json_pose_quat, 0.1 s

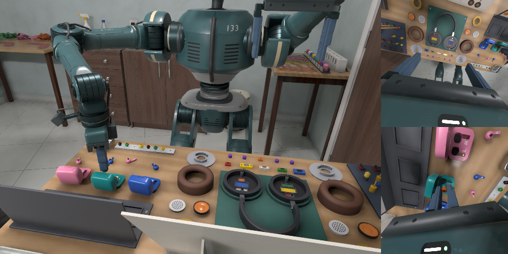R 517 -239 870, 0 0 -100, -89 -45 0, 14. L 494 175 1168, 0 0 -100, 0 -100 0, 110. Base. Camera 1017 75 1268, -87 -15 -47, -17 99 1
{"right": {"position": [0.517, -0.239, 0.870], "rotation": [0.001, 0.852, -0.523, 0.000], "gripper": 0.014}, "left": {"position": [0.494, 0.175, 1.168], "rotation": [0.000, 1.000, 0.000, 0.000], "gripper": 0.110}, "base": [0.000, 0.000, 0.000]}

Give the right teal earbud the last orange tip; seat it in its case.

{"right": {"position": [0.517, -0.238, 0.862], "rotation": [0.001, 0.857, -0.516, 0.000], "gripper": 0.000}}
